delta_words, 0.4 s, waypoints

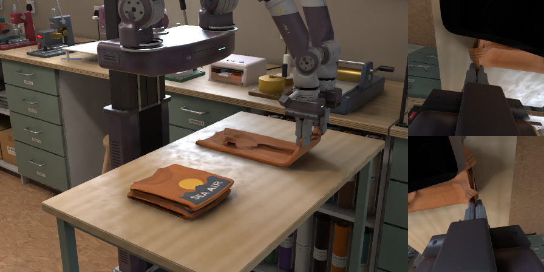R 267 491 1271, 0 100 0, 80 0 -60, 6. L 338 492 1378, 0 100 1, -80 0 60, 7. Base. Camera 578, 0 35 94, 100 1 0

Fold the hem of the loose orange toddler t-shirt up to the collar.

R left 19 up 21 away 13 close 1 L left 17 up 21 away 13 tipaway 0 close 1 B500500500
